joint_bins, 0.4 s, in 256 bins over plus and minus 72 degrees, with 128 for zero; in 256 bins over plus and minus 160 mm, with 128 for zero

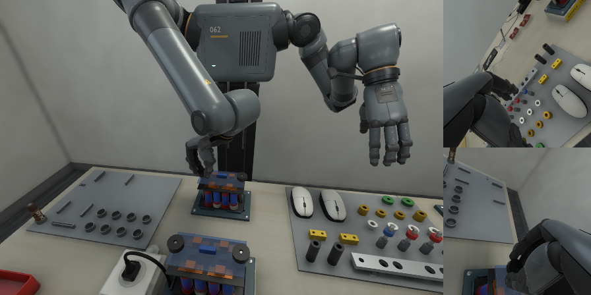R joints 106 23 -126 75 -53 86 -2, 470 -68 859, 1 0 -100, -60 -80 0, 20, tips 16 28 123, 25 64 125, 6 64 125, -13 40 64. L joints -2 38 2 139 26 -103 10, 438 347 945, -13 26 -96, -98 11 16, 96, tips 17 13 122, 29 -106 123, 6 -107 125, -18 -107 121. Torso joints 635. Base. Camera 885 38 1190, -85 -10 -52, -11 99 -2

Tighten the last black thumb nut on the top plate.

117 144 128 126 163 117 181 13 128 131 127 127 126 127 128 126 128 128 128 126 128 128 128 128 128 128 128 255 128 128 128 128 128 128 128 128 128 128 128 128 128 128 128 128
